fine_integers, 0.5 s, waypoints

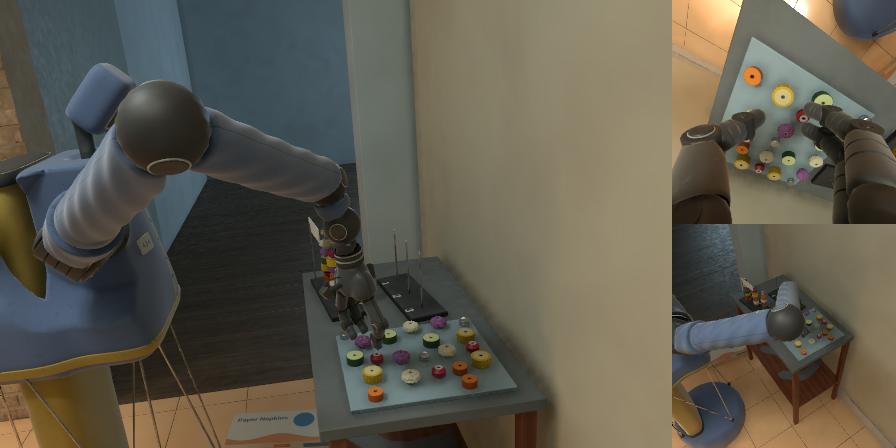R 657 -292 128, 12 5 -99, -46 89 -1, 49, tips 0 -36 176, 15 35 178, -15 35 178. Base. Camera 556 -1370 736, 5 95 -31, 99 -8 -9
65705,-29246,12844,-7083,29288,332,4887,0,-3639,17635,1517,3497,17806,-1517,3498,17806,0,0,0

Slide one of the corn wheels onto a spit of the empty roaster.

66208,-29676,6435,-7458,29167,400,4961,0,-3647,17646,1517,3541,17814,-1517,3541,17814,0,-1,0
